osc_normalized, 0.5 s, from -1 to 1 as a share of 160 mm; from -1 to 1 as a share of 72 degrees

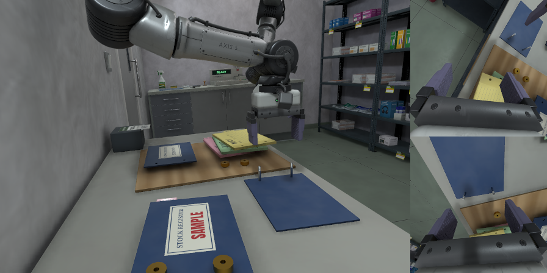R 244 54 962, 0 0 -100, -17 -99 0, 94. L 57 184 978, 65 6 -76, 23 -97 12, 94. Base. Camera 749 -249 1119, -94 25 -25, 28 96 -7

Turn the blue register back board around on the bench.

[-0.004, 0.004, -0.399, -0.002, -0.007, 0.000, -1.00, 0.000, 0.000, 0.000, 0.000, 0.000, 0.000, -1.00, 0.000, 0.000, 0.000]
